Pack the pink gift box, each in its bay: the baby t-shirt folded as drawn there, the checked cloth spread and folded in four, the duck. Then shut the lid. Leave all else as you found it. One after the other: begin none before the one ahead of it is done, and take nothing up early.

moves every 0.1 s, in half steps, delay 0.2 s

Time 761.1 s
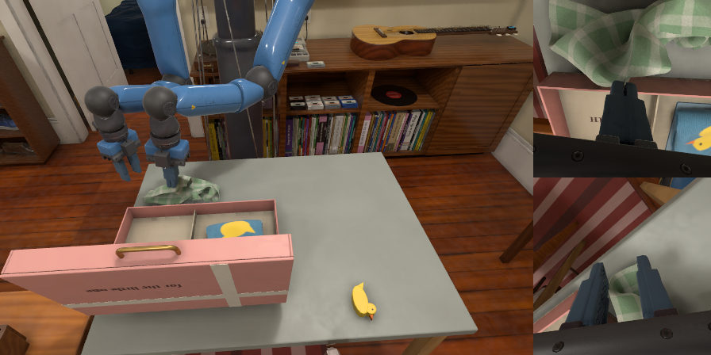C542 R396642417501600495544504590032e419607492 L432635400490599491599509490001e491593461

L513478501495494505500
L511480501495496505500
L509482502495496505500
L506490500
hold
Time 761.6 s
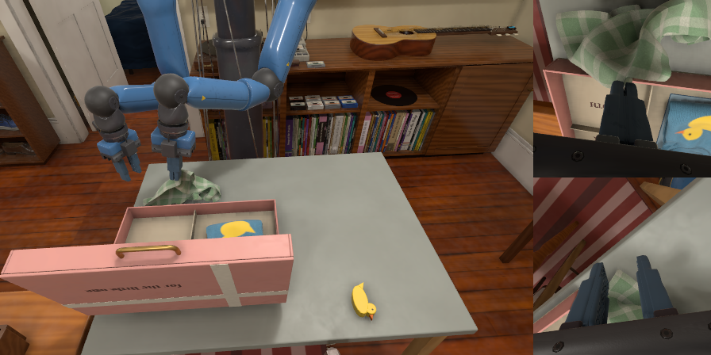C542 R396642417501600495544504590032e419607492 L435629400484598486599515493001e495596464

hold
hold
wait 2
R507500494500508500500
R511500489502516499500
R515502486502520499500
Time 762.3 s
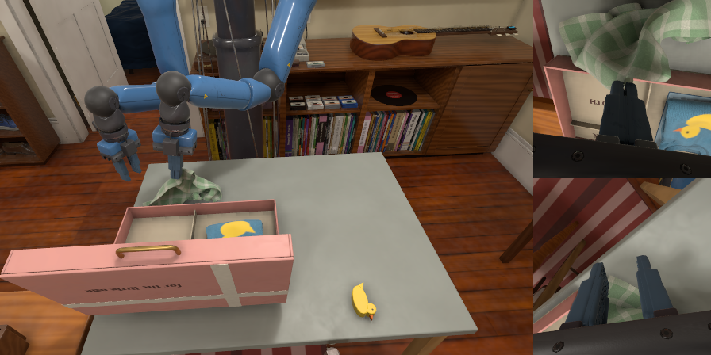C542 R396642417501600495544504590032e419607492 L436628400484598485599515494001e496596465

R516502483502522499500
R516504483502524499500
R518506484502524499500
R518508484500526500500
R516508483500528500500
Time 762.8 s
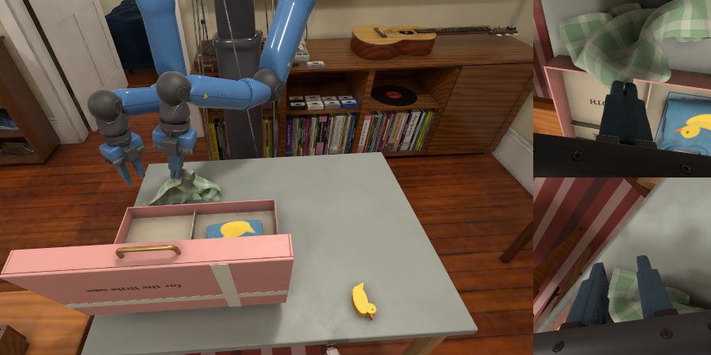C542 R400643413500600497560503580032e418607489 L436628400484598485599515494001e496596465

R516510483502528499500
R517510485502528499500
R515512486502528499500
R512514484502528499500
R511514487502528499500
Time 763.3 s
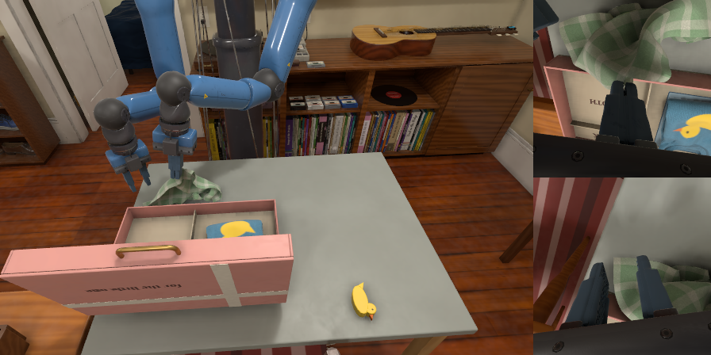C542 R404646408500600498579502561032e417607486 L436628400484598485599515494001e496596465

R511514489502526499500
R509514489502520499500
R507516488500512500500
R506520490500506500500
R506520492
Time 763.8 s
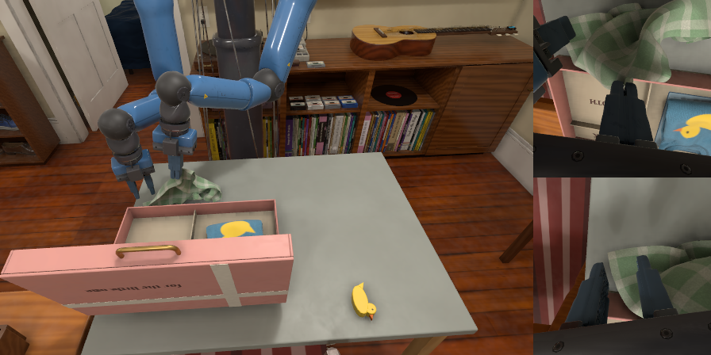C542 R407650404500600500592500540032e417607482 L436628400484598485599515494001e496596465

R506520492
R504518493
R501510498
R500504500
hold
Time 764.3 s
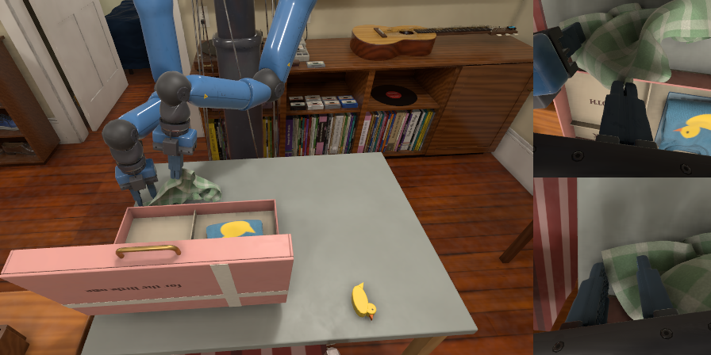C542 R409655402500600501593500538032e417607480 L436628400484598485599515494001e496596465

hold
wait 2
R501500502
R503504503
R504508505
R504510507
